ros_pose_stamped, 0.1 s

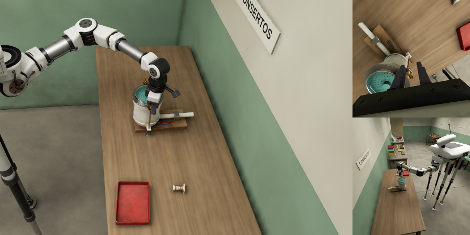R 730 -259 215, 0 1 -100, -71 -71 -1, 29. Base. Camera 183 -1041 1200, 45 52 -73, 83 -54 13
pose: {position: {x: 0.7303, y: -0.2588, z: 0.2152}, orientation: {x: -0.924, y: 0.381, z: 0.000, w: 0.004}}
gripper: {position: 0.0295}
base: {forward: 0.0000, left: 0.0000, turn_left: 0.000}

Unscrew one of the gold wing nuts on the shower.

pose: {position: {x: 0.7255, y: -0.2372, z: 0.2152}, orientation: {x: -0.912, y: 0.409, z: 0.000, w: 0.004}}
gripper: {position: 0.0299}
base: {forward: 0.0002, left: 0.0002, turn_left: 0.001}
